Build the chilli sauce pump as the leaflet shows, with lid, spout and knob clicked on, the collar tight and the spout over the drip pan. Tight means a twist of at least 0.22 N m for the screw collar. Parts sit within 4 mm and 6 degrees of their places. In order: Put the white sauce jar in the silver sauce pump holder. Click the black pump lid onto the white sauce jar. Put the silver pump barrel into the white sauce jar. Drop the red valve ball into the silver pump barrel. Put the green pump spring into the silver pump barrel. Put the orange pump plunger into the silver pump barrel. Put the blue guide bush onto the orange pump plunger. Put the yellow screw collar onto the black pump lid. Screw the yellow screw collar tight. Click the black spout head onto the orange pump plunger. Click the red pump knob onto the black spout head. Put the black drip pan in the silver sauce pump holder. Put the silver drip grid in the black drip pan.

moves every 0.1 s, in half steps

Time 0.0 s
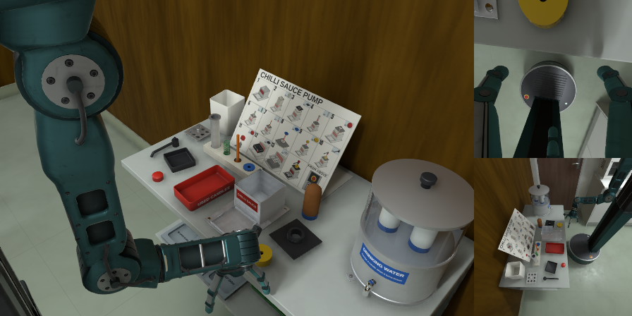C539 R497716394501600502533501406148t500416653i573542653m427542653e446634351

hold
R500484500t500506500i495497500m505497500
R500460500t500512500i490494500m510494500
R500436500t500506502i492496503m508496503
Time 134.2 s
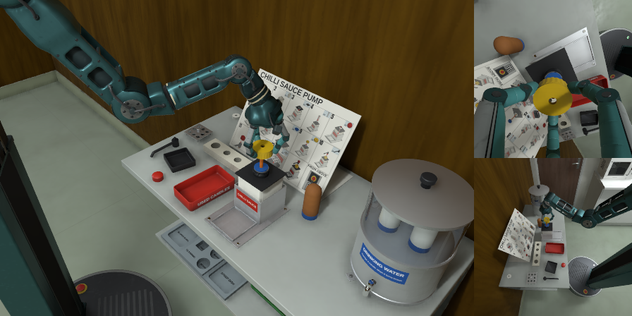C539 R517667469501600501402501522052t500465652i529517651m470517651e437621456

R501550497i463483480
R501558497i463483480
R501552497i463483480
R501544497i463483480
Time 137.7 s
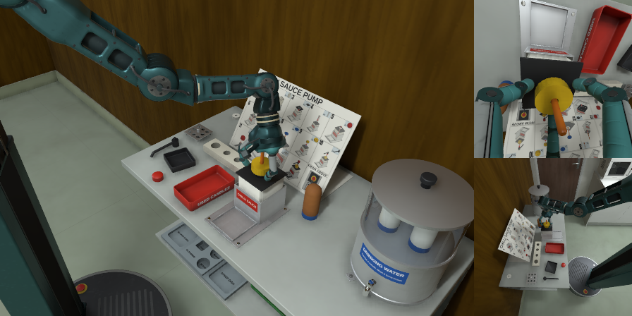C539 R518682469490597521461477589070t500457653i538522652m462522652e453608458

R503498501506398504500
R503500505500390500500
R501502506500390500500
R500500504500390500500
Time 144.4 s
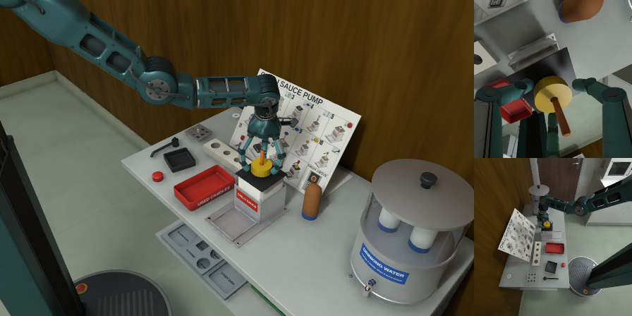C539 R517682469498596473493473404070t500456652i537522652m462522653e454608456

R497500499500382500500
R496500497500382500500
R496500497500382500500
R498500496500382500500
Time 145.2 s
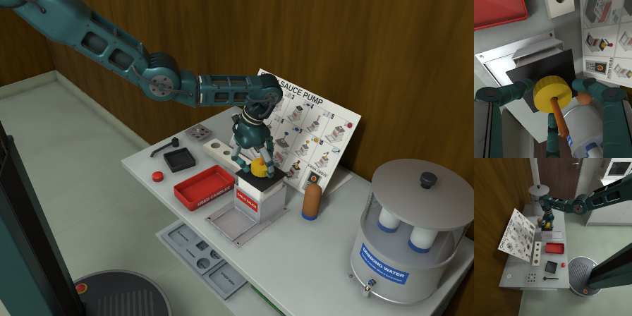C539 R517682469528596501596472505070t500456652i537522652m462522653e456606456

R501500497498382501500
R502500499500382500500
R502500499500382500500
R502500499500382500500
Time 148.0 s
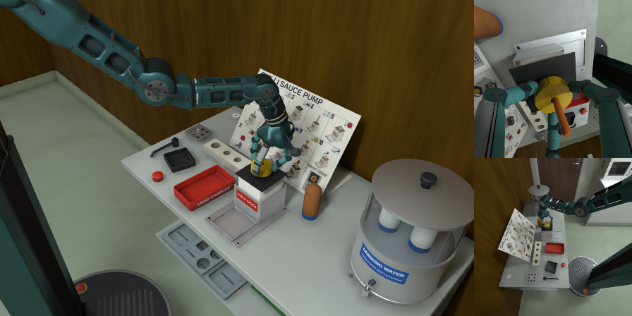C539 R518682469474597499404474497054t500464652i531518652m469518652e453609456

R498502496501584502500
R498502496500610500500m520489492
R496502497500618500500t500515495i481489493
R496502497500618500500
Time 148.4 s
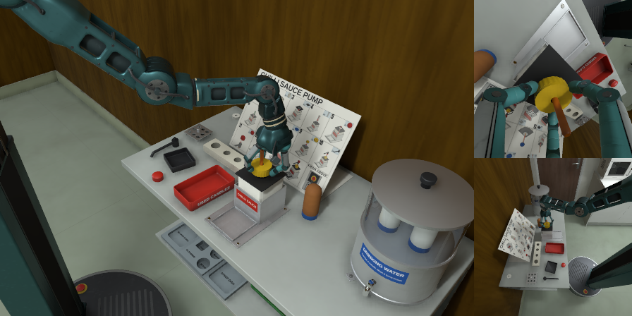C539 R518682469479596517424473560054t500464652i531518652m469518652e453609456

R496502497500618500500
R497502499500618500500
R496502500501620502500
R496502502501620502500
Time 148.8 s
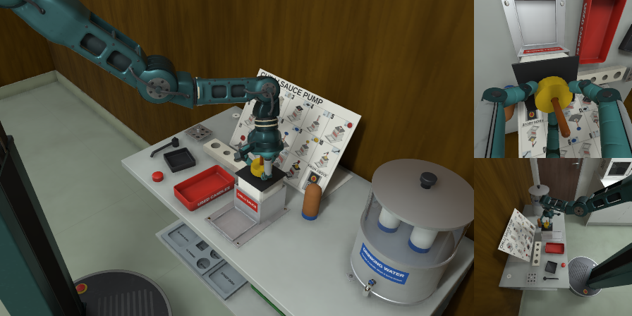C539 R517682468496596526484473595054t500465652i531518652m470518652e454608457

R496502502501618502500
R499502503500618500500i480489492
R499502503500618500500
R500502504501618502500
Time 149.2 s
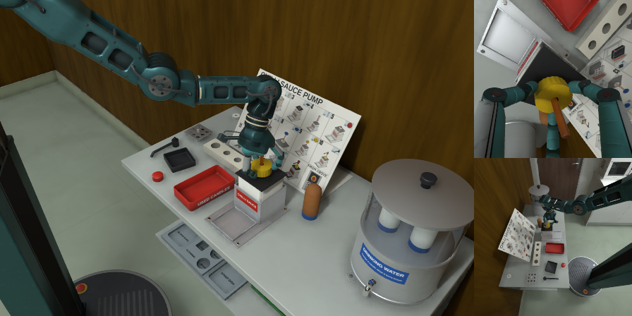C539 R517683469518596520561473575054t500465652i531518652m470518652e455606457

R500502504503618501500
R502502504502620499500
R502502504502620499500
R504502503502620499500
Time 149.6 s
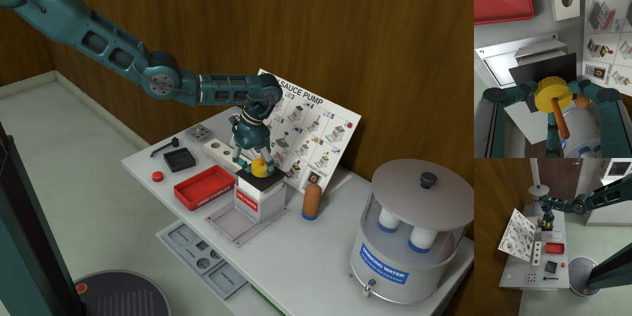C539 R517683469527596497596473494054t500465652i531518652m470518652e456606457

R504502503502620499500
R505502502502618499500
R505502502502618499500
R505502502502620499500
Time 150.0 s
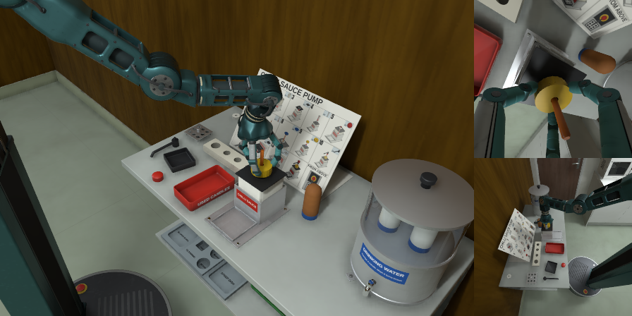C539 R517683469516596478559473424054t500464652i531518652m470518652e456606456

R506502499501620497500
R506502499501620497500
R505502497501620497500
R505502497501620497500
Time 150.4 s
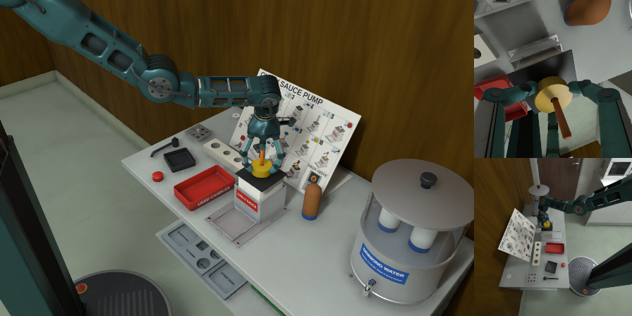C539 R517683469494596473482473406054t500464652i531518652m470518652e455607456

R504502496501620497500
R503502496499618498500
R502502495499616498500
R503502496499582498500
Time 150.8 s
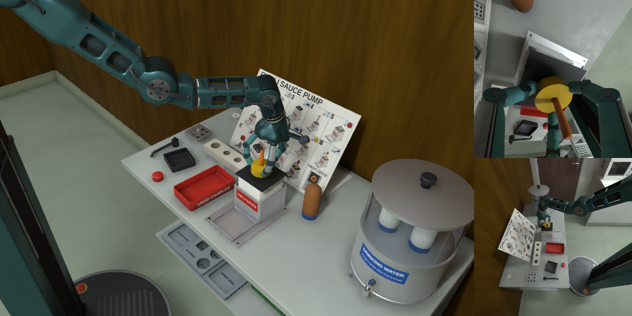C539 R518683469476596486418473450054t500464652i531518652m470518652e453608456

R501502497501536497500
R500502500499508498500
hold
hold
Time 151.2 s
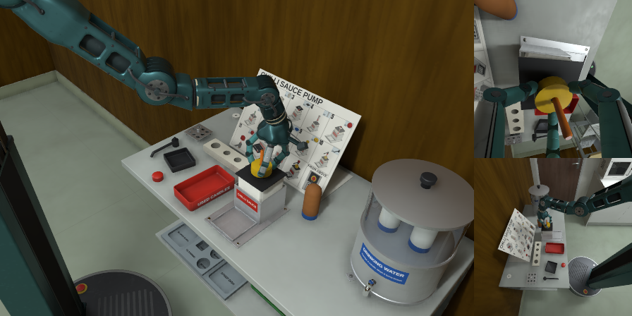C539 R518683469475596490410473465054t500464652i531518652m470518652e453609456

Rt500514496i483490495m517490494
Rt500506499i493496498m507496498
Rt500499500i501500500m499500500
Rt500499500
Rt500498500i501501500m499501500
Rt500498500i501501500m498501500
Rt500496500i503502500m496502500
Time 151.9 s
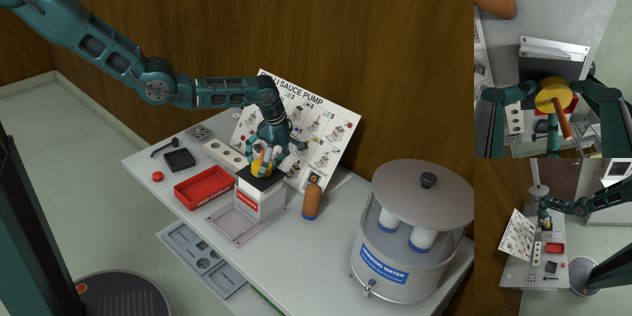C539 R518683469475596490410473465060t500461652i533519652m467519652e453609456

Rt500494500i505503500m495503500
Rt500496500i504502500
hold
R502498499500496500500
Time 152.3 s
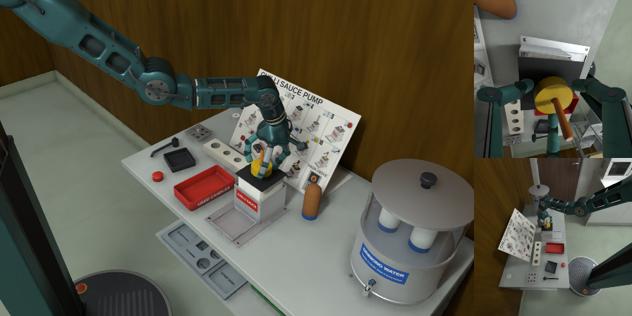C539 R518683469475596490410473465069t500457652i537521652m463521652e453609456

R500498500500462500500
R496498502500418500500
R495498503500388500500
R496498502500382500500
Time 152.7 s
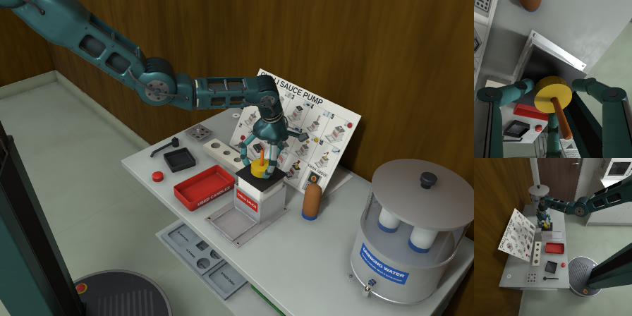C539 R517683469483596479438473427070t500457652i537521652m463522652e453609456

R498500501500382500500
R498500501500382500500
R497500499500380500500
R497500499501382502500
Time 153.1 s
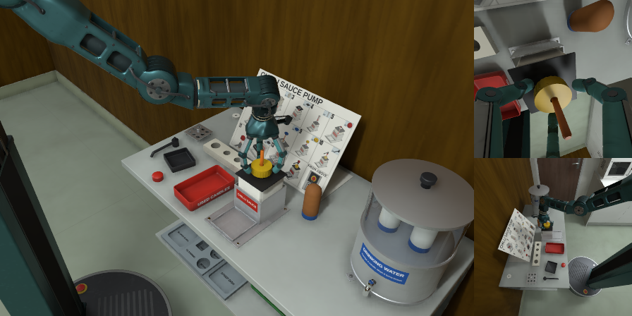C539 R517683469501596473503472404070t500457652i537521652m463522652e454608456

R496500497501382502500
R498500496500382500500
R498500496500382500500
R499498498500382500500
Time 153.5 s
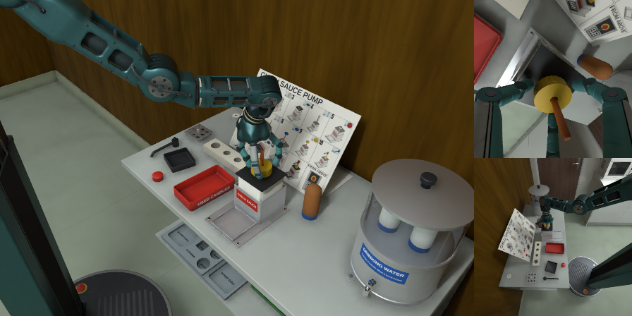C539 R517683469523596485580473447070t500457652i537521652m463522652e455606456

R499498498500382500500
R501500497500382500500
R501500497498382501500
R501500497498380501500
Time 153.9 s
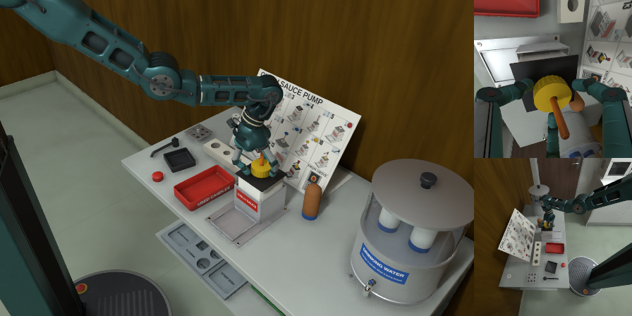C539 R517683469526596507593473525070t500457652i537521652m463522652e456606456

R501500497500382500500
R504500498500382500500
R504500498500382500500
R503500501499382498500
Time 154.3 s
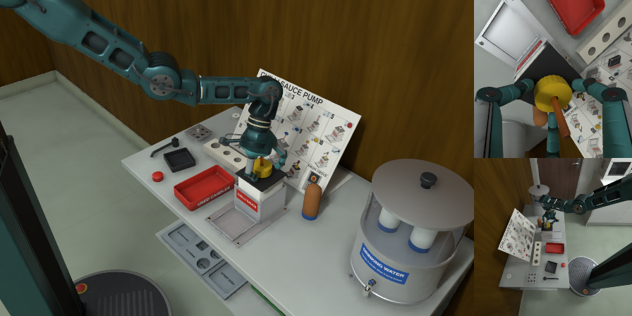C539 R518683468514596523551473581070t500457652i537521652m463522652e456606457

R503502501499382498500
R504500503497382499500
R504498503498382501500
R502500504500382500500
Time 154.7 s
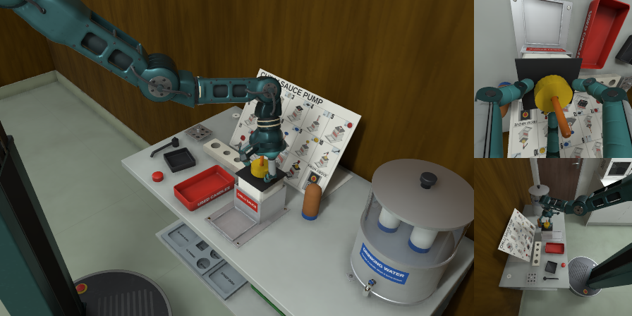C539 R518683469490596525463473589070t500457652i537521652m463522652e455607457

R501502502500382500500
R501502502499380498500
R502500504499382498500
R500500504500386500500
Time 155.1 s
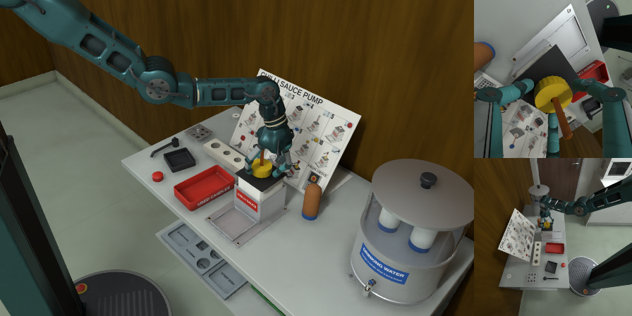C539 R518683469476596511413473540070t500457652i537521652m463522652e453608456

R501498502502420499500
R502500499501464497500
hold
R499500498
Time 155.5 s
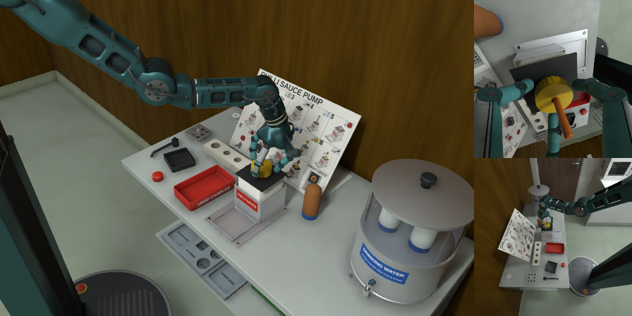C539 R518683469474597499403474497070t500457652i537521652m463522652e453609456

hold
Rt500501500i499500500m501499500
Rt500505500i496498500m504498500
hold
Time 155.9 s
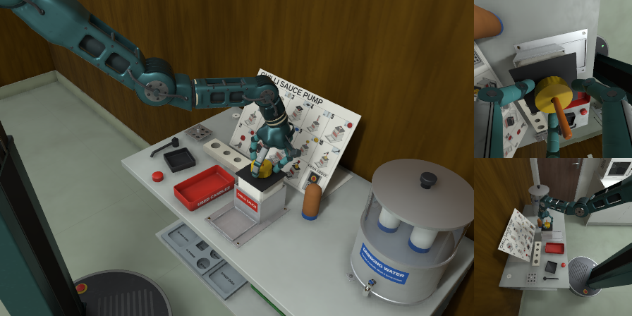C539 R518683469474597499403474497068t500458652i536521652m464521652e453609456

Rt500505500i496498500m504498500
Rt500505500i496498500m504498500
Rm504498500
Rt500503499i496498499m504498499
Rt500509497i489493496m512493496
Rt500515495i481489493m519489493
Rt500516495i480489493m520488492
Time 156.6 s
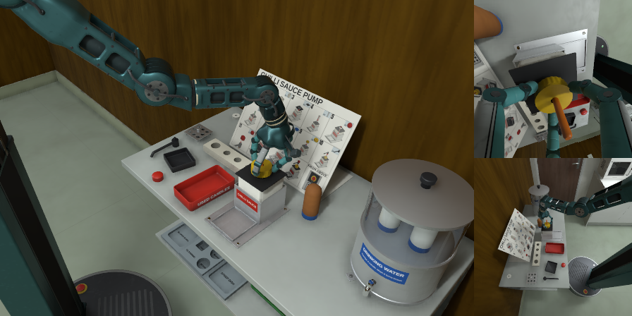C539 R518683469474597499403474497055t500464652i531518651m469518652e452609456

R500500500501504502500
R499500498501538502500m519489493
R498500496501582502500
R498502496500610500500
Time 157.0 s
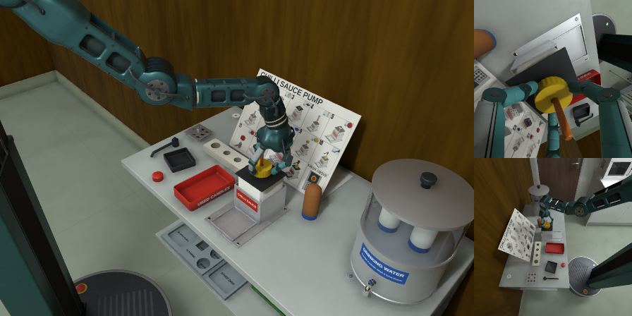C539 R518683469475596509409473533055t500465652i531518651m469518652e453609456

R496502497500618500500
R496500497500620500500
R496502497501620502500
R497502499501620502500
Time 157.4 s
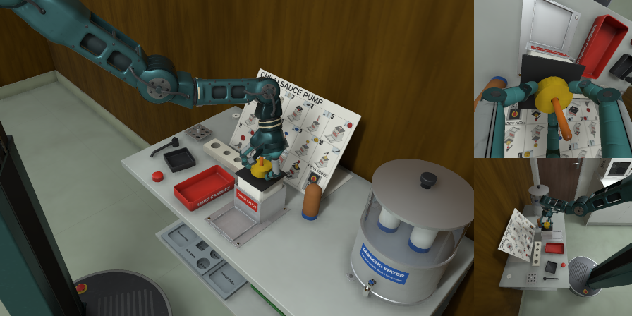C539 R517683468490596525465473590055t500465652i531518651m469518652e454608457

R496500500500618500500
R496500502500618500500
R496502502500618500500
R499502503502618499500
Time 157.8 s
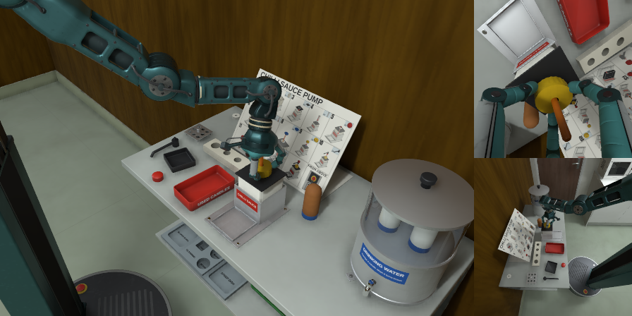C539 R517683469512596523544474586055t500465652i531518651m469518652e455607457

R499500503502620499500
R500500504502618499500
R500502504500618500500
R502502504500620500500
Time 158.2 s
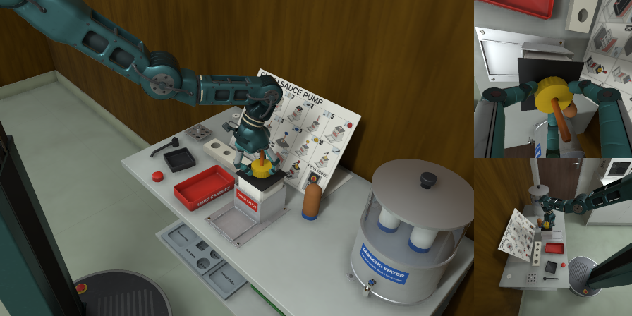C539 R517683469526596506593473524055t500465652i531518651m469518652e456606457

R502500504502620499500
R502500504502620499500
R503502501500618500500
R504502500500618500500
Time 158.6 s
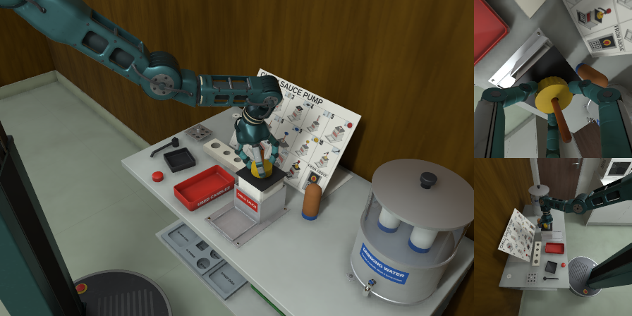C539 R517683469522596485580473446055t500465652i531518651m469518652e456606456

R504500500500620500500
R504502500500620500500
R504502500500618500500
R504502498499618498500
